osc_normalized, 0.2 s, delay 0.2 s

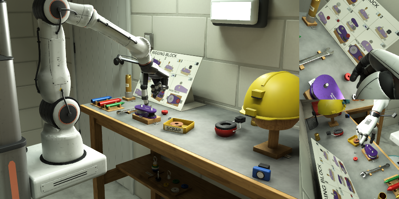R 556 57 101, 0 -1 -100, 95 32 -1, 39, tips 21 22 174, 22 102 161, 9 62 106, -14 57 94, -30 55 85. Base. Camera -511 -1127 533, 64 72 -26, 74 -67 -1

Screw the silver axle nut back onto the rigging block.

[0.047, -0.036, -0.004, 0.005, 0.012, 0.234, 0.69, 0.008, 0.044, -0.039, -0.001, -0.006, -0.001, 0.000, 0.000, 0.000, 0.000, 0.000, 0.000, 0.000, 0.000, 0.000, 0.000, 0.000, 0.000]
